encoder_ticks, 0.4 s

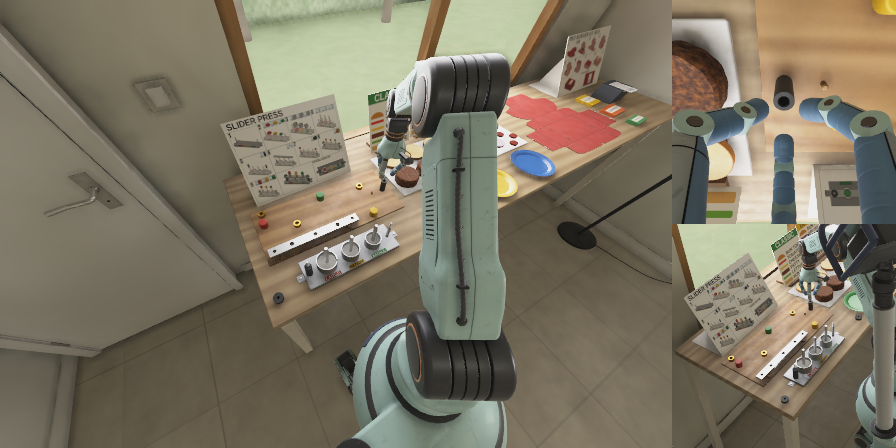R joints 31 39 78 4 56 -91, 494 -308 99, -1 0 -100, 53 85 -1, 29, tips 0 -23 147, 20 11 147, -19 11 146. Torso joints 289. Base. Head -30 55. Camera 34 174 670, 50 -29 -82, -50 -87 0
2405,2496,2941,2093,2691,1011,29,0,-23,147,20,11,147,-19,11,146,289,0,0,2048,1706,2670

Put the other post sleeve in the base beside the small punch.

2403,2528,2955,2095,2645,1009,33,0,-25,147,22,12,147,-21,12,146,289,0,0,2048,1706,2670
